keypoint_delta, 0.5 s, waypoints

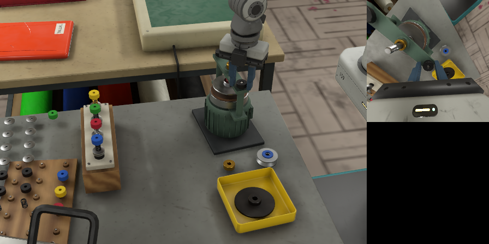R 144 806 1126, 0 100 0, 91 0 -41, 34. Base. Camera 1020, 0 64 77, 100 0 0

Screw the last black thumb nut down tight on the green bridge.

R500500500509501443493501558
